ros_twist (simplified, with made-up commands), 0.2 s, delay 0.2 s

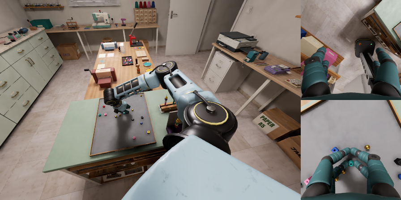R 517 -344 33, 12 -36 -93, -95 -32 0, 0, tips 19 -7 131, 19 5 131, -19 14 131, -19 -13 131. L 403 319 359, 0 0 -100, 0 -100 0, 112, tips 19 66 131, 19 -66 131, -19 -66 131, -19 66 131. Base. Head -54 46. Camera 101 -65 619, 40 -57 -72, -81 -58 0

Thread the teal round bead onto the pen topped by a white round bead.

right_twist: {linear: {x: -0.130, y: -0.101, z: 0.147}, angular: {x: 0.00, y: -0.01, z: 0.21}}
right_gripper: {position: 0.000}
right_thumb: {thumb_x: 0.000, thumb_y: 0.000, thumb_z: 0.000}
right_index: {index_x: 0.000, index_y: 0.000, index_z: 0.000}
right_middle: {middle_x: 0.000, middle_y: 0.000, middle_z: 0.000}
right_ring: {ring_x: 0.000, ring_y: 0.000, ring_z: 0.000}
left_twist: {linear: {x: 0.002, y: 0.000, z: -0.001}, angular: {x: 0.00, y: 0.00, z: 0.00}}
left_gripper: {position: 0.112}
left_thumb: {thumb_x: 0.000, thumb_y: 0.000, thumb_z: 0.000}
left_index: {index_x: 0.000, index_y: 0.000, index_z: 0.000}
left_middle: {middle_x: 0.000, middle_y: 0.000, middle_z: 0.000}
left_ring: {ring_x: 0.000, ring_y: 0.000, ring_z: 0.000}
cmd_vel: {linear: {x: 0.000, y: 0.000}, angular: {z: 0.00}}
head: {pan: 0.00, tilt: 0.00}
